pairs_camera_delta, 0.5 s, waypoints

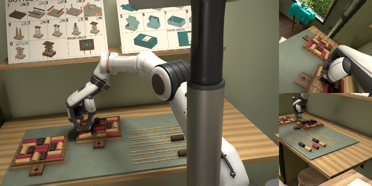R -233 142 1196, 6 93 37, -99 9 -8, 0, tips 22 51 176, 22 82 178, 9 62 106, -14 57 94, -30 56 85. Base. Camera 629, -6 -93 -36

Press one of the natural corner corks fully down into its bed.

position x=-2 y=+9 z=+3 grip=+1 thumb thumb_x=+0 thumb_y=+0 thumb_z=+0 index index_x=+0 index_y=+0 index_z=+0 middle middle_x=+0 middle_y=+0 middle_z=+0 little little_x=+0 little_y=+0 little_z=+0 | base forward=+0 left=-1 turn_left=+0.0
